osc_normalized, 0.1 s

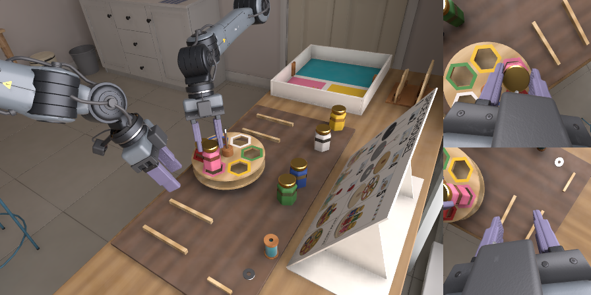R 225 -253 952, 34 26 -91, 61 -79 0, 50. L 201 -94 915, 28 -30 -91, -71 -71 1, 42. Base. Camera 631 -571 1402, -50 61 -62, 82 57 -10

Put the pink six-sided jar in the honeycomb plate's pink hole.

[0.000, 0.000, 0.000, 0.000, 0.000, 0.000, -0.06, 0.004, 0.001, -0.011, 0.000, 0.000, 0.000, 0.38, 0.000, 0.000, 0.000]
